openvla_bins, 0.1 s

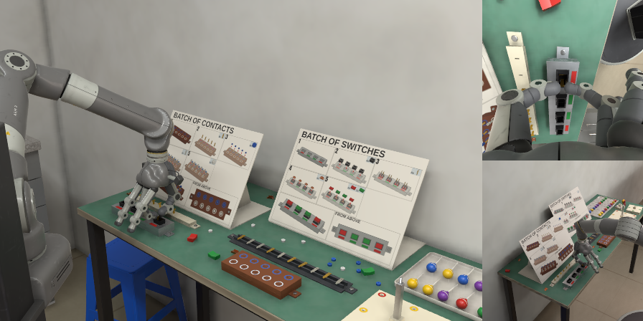R -247 167 1623, -4 95 30, -69 19 -70, 5, tips 0 -16 158, 30 116 164, 0 13 160, -30 116 164. Base. Camera 760, -1 -94 -35

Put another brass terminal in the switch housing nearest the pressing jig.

128 127 128 128 128 128 5 128 128 129 128 128 128 128 129 129 128 128 128 128 128 128
